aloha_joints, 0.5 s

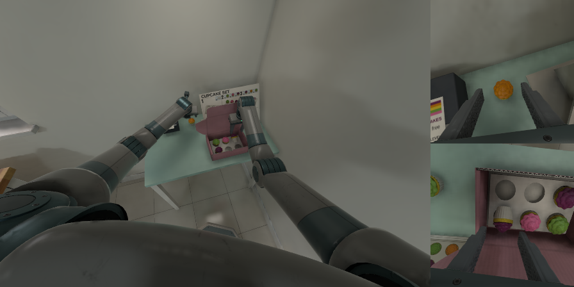R joints 42 -13 -14 58 1 -91 -5, 742 3 122, 18 8 -98, -41 91 0, 59. L joints 42 25 -41 68 19 -65 -135, 818 336 116, 54 16 -82, 30 -96 1, 69. Torso joints 930. Base. Head 11 54. Camera 129 17 825, 57 11 -82, 20 -98 0
[0.732, 0.443, -0.712, 1.191, 0.333, -1.140, -2.354, 0.54, 0.742, -0.234, -0.251, 1.011, 0.020, -1.580, -0.081, 0.46, 0.930, 0.000, 0.000, 0.000, 0.201, 0.951]

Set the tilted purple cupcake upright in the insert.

[0.732, 0.443, -0.712, 1.192, 0.333, -1.141, -2.354, 0.54, 0.773, -0.243, -0.254, 0.770, 0.019, -1.384, -0.087, 0.43, 0.930, 0.000, 0.000, 0.000, 0.198, 0.951]
